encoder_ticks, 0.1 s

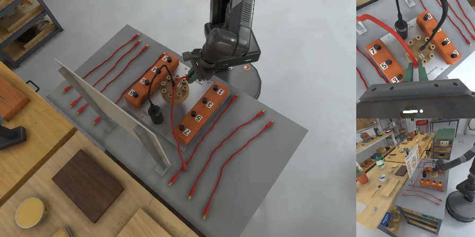R joints 20 20 90 -31 68 70, 429 -307 188, -9 -47 -88, -97 -15 18, 13. Torso joints 342. Base. Camera 970 -370 981, -43 -2 -90, 17 98 -10
2277,2278,3070,1701,2823,2841,13,342,0,0,2048

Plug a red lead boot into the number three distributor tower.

2316,2311,3116,1528,2681,3023,0,342,0,0,2048
